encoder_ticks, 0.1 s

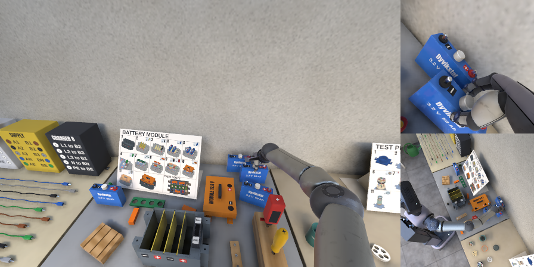R joints 96 56 61 51 -86 -38 24, 619 -474 96, 0 1 -100, 91 -41 0, 30, tips 12 17 105, 21 59 106, 5 60 105, -9 36 47. Torso joints 821. Base. Head -18 32. Camera 136 -31 667, 81 -26 -53, -30 -95 0
3135,2683,2745,2623,1071,1610,2317,30,12,17,105,21,59,106,5,60,105,-9,36,47,821,0,0,2048,1846,2409

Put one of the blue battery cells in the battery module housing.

3153,2689,2744,2634,1065,1597,2320,15,16,53,91,18,40,100,4,43,98,-9,36,47,822,0,0,2048,1846,2409
